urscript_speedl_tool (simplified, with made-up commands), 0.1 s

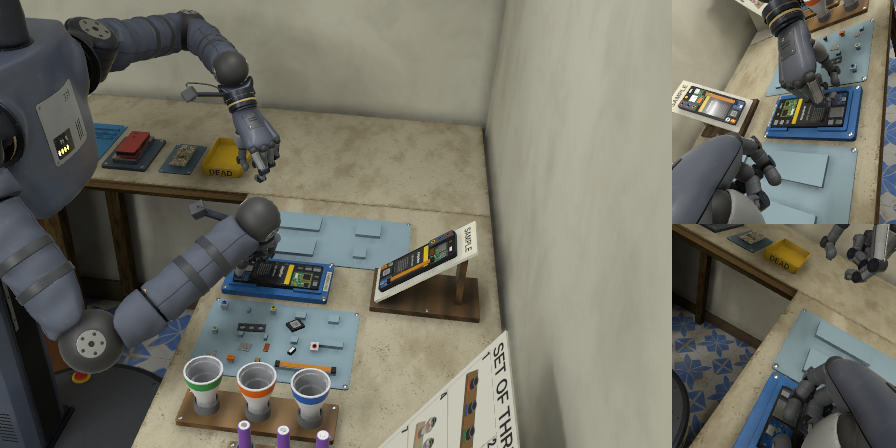R -154 809 1063, -23 97 2, 10 0 100, 5, tips 17 32 106, 18 62 107, 6 43 74, -10 40 66, -22 39 59. L -149 723 1265, 0 100 0, -57 0 82, 23, tips 16 -20 107, 17 -73 108, 6 -43 74, -10 -40 66, -22 -39 59. Base. Camera 1644, 2 55 84, 100 -3 0

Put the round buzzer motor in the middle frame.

right: speedl(in_tool([0.018, -0.060, -0.052, 0.03, -0.09, 0.00]), a=5)
right: rq_move(241)
right: set_thumb([0.000, 0.000, 0.000])
right: set_index([0.000, 0.000, 0.000])
right: set_middle([0.000, 0.000, 0.000])
right: set_ring([0.000, 0.000, 0.000])
right: set_little([0.000, 0.000, 0.000])
left: speedl(in_tool([0.000, 0.000, 0.000, 0.00, 0.00, 0.00]), a=5)
left: rq_move(194)
left: set_thumb([0.000, 0.000, 0.000])
left: set_index([0.000, 0.000, 0.000])
left: set_middle([0.000, 0.000, 0.000])
left: set_ring([0.000, 0.000, 0.000])
left: set_little([0.000, 0.000, 0.000])
set_base([0.000, 0.000, 0.00])
